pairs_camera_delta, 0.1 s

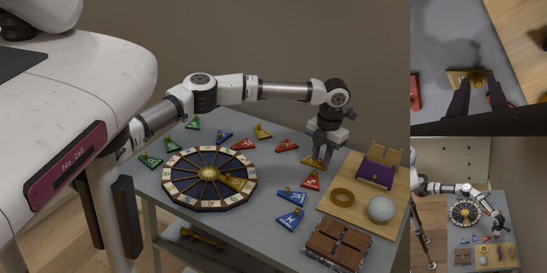R 347 68 1146, 0 83 56, 66 43 -62, 27. Base. Camera 1609, 1 -82 -57

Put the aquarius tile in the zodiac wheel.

position x=+0 y=+5 z=+3
